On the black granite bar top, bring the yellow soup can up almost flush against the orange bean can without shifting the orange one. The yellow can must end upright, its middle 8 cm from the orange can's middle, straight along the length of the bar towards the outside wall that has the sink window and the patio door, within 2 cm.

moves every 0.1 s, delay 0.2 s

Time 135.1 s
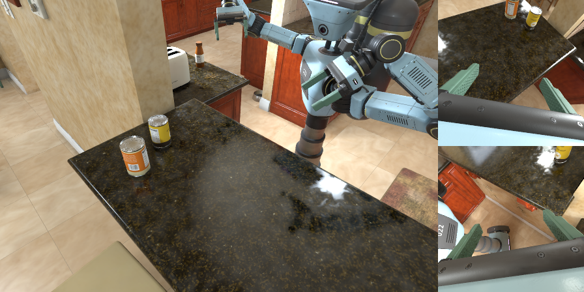C540 R518601547507565424400506496110e552615630 L568602423424565500501502600110e667612406

hold
L492502502
L480506505
L468510508
L459512510500499499500
L454513512
L452514512
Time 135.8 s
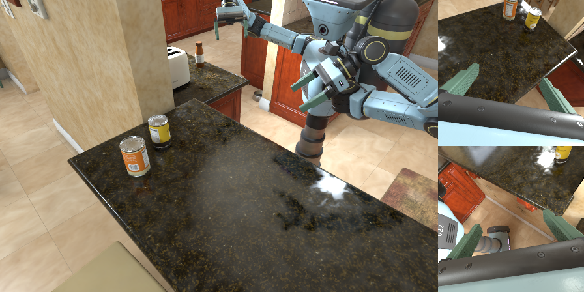C540 R519601547507565424400506496110e552615630 L556605426424566499501502600110e658606403

L451515512501500500500
L451514512
L451514512
L451514512500499500500e458474504
L452514512e460469511
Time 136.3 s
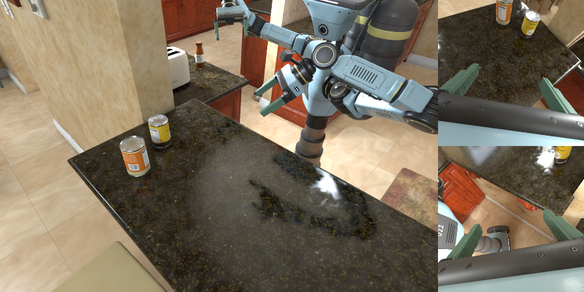C540 R518601547507565424400506496110e552615630 L530613433425566499500501600110e635595398

L452513512
L451513512
L451513512501500500500
L450513513
L451513513500499500500
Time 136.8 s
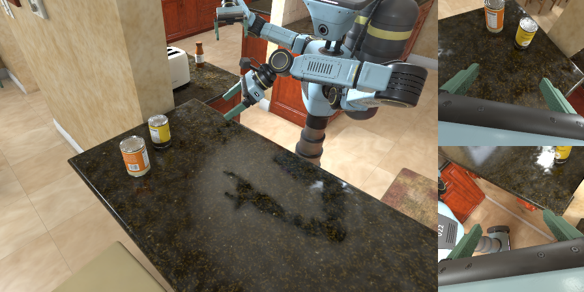C540 R519601547507565424400506496110e552615630 L504621439426567499499501600110e612580406

L451513513
L452513512e453503517
L454513511e455513511
L458511510501500500500e459518509
L464509509e466518509
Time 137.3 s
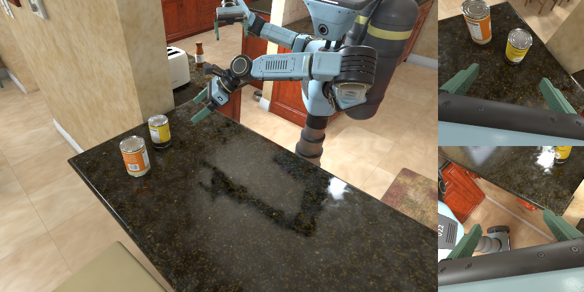C540 R518601547507565424400506496110e552615630 L479629446427568498498501600110e587579417

L471507507e473514510
L481504505e483507508
Le493502504
hold
L501499500500499500500
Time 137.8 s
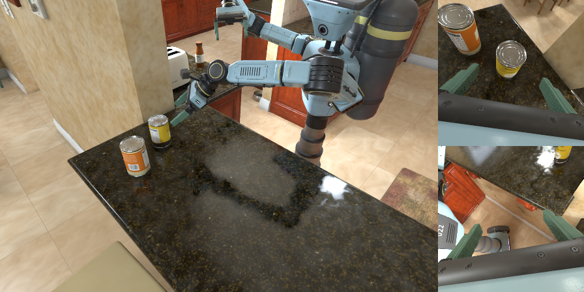C540 R518601547507565424400506496110e552615630 L466633449427568499498500600110e575585421

L500500500
hold
hold
L494505499
L485512498
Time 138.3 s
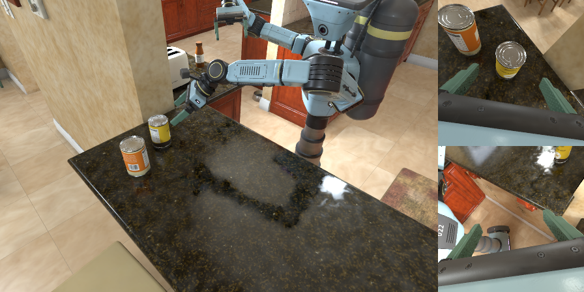C540 R519601547507565424400506496110e552615630 L466633449427568498497500600110e575584421

L477519497
L473522497499501500482
L474522497
L477520499500500501500
L482516499
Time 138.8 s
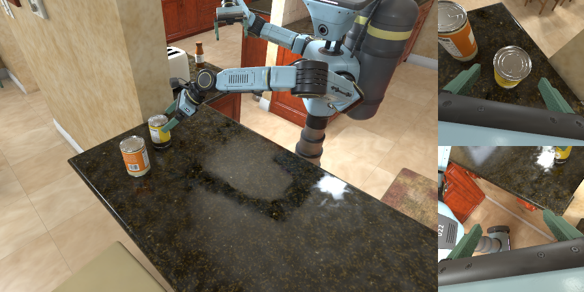C540 R519601547507565424400506496110e552615630 L455642448427569498498501600092e565591426

L487513499
L492508499
hold
hold
L500499500500500500460
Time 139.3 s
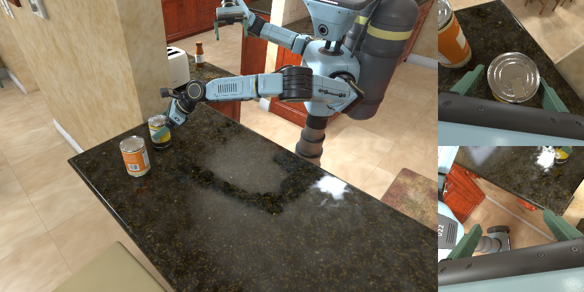C540 R518601547507565424400506496110e552615630 L448648448427568498498500600092e560595429

L500500500500500500460
L500500500500500500460
L500500500500500500460
L500500500500500500490
L500500500500500500490
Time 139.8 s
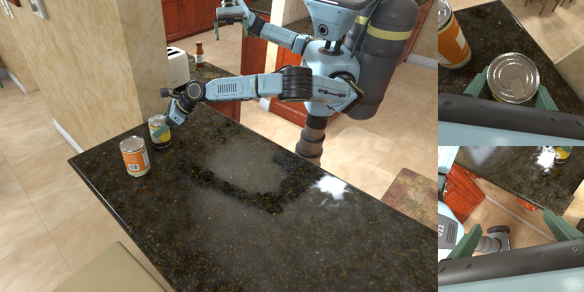C540 R518601547507565424400506496110e552615630 L449648448427568498498500600068e560595429

L500500500500500500490
hold
hold
hold
hold
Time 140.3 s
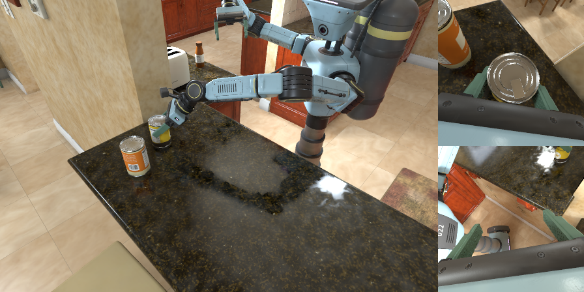C540 R519601547507565424400506496110e552615630 L449648448427568498498500600067e560595429

L503490495
L507480489
L514474478500501500500
L521477467500502500500e524499471
L525482458500503500500e529505465
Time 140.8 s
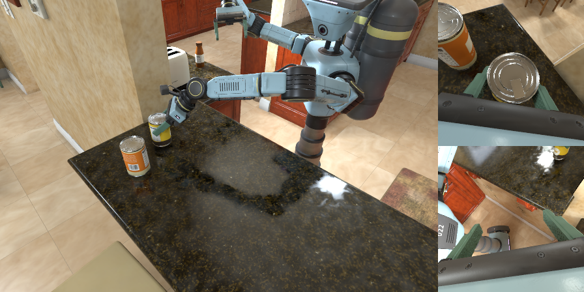C540 R518601547507565424400506496110e552615630 L451642443427568498498500600067e564593426

L525489454
L521495452500502500500
L516498450500502500500
L507500449500502500500
L499500450500502500500
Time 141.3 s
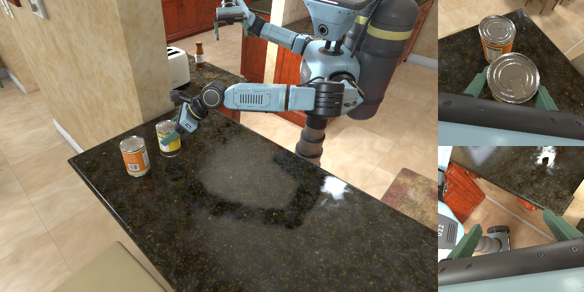C540 R518601547507565424400506496110e552615630 L463637418427568502503500600067e577598410

L491501455500502500500
L485502463
L484503472499501501500
L486504480499501501500
L492503489
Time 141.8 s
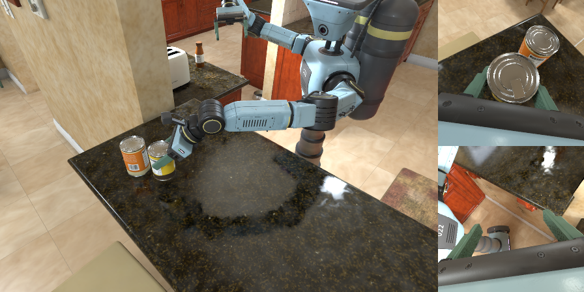C540 R518601547507565424400506496110e552615630 L458638396427568505506500600067e570606411

hold
hold
hold
hold
hold
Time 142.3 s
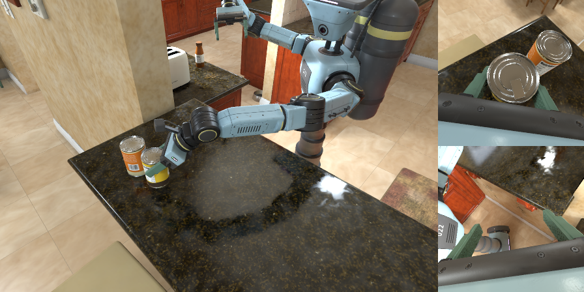C540 R518601547507565424400506496110e552615630 L456639393427568505507500600067e567608414

L496502505
L490506509
L486509512e485500514
L486510511e485497517
L490509509e489497513
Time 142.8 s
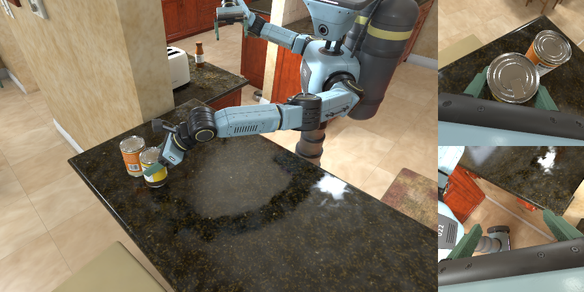C540 R518601547507565424400506496110e552615630 L452642396427568505507500600067e563609417

L494510506e493499509
L498509502e496499504
L499507501e498500502
L500503500
hold
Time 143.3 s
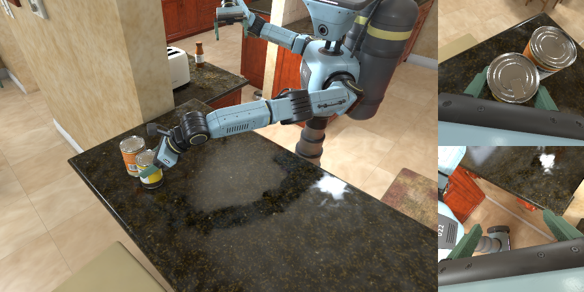C540 R518601547507565424400506496110e552615630 L448648399427568505506500600067e559609422

hold
hold
L501500500500500500510
L501500500500500500505
hold
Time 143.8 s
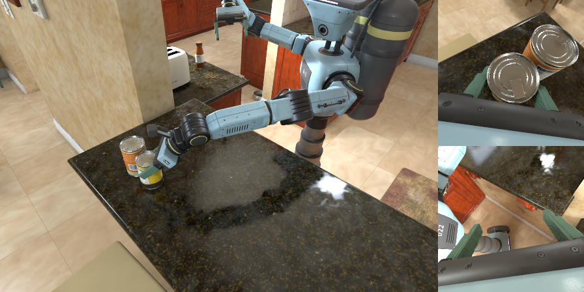C540 R518601547507565424400506496110e552615630 L449648399427568505506500600070e560609421

L500501500
L503499500500500499538
L508494500
L514486499
L520481499
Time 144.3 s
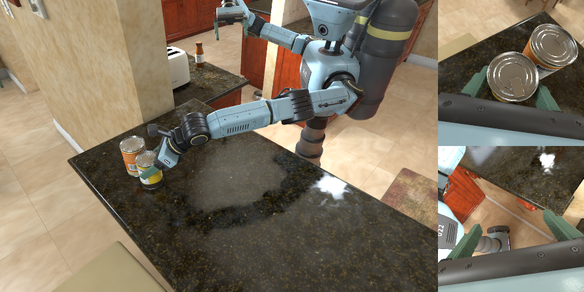C540 R518601547507565424400506496110e552615630 L450647399427568505506500600086e561607420

L523475499
L524469499
L521465499
L517465499500500500500
L513469499
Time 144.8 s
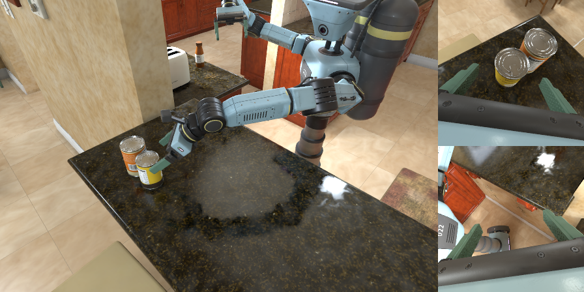C540 R519601547507565424400506496110e552615630 L461632399427568505506500600110e574594414

L510474499
L506482500
hold
L500498500
hold
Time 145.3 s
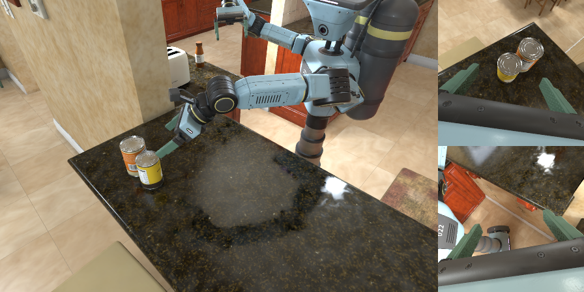C540 R519601547507565424400506496110e552615630 L466621398427568505506500600110e579589414

L500500500
hold
hold
hold
hold
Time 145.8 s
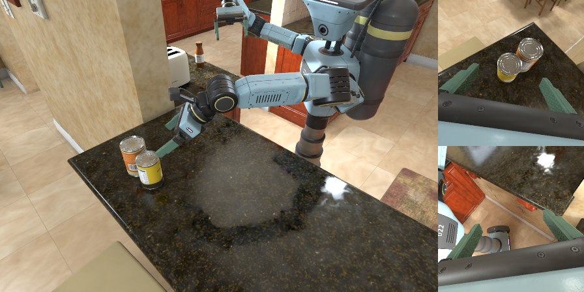C540 R519601547507565424400506496110e552615630 L466621398427568505506500600110e579589414

hold
hold
hold
hold
hold
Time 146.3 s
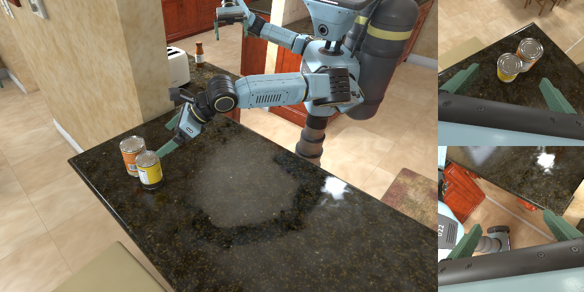C540 R519601547507565424400506496110e552615630 L466621398427568505506500600110e579589414

hold
hold
hold
hold
hold
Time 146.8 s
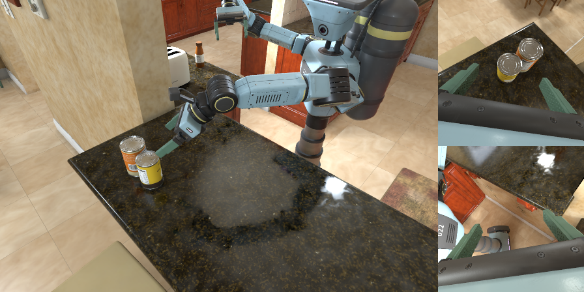C540 R519601547507565424400506496110e552615630 L466621398427568505506500600110e579589414

done
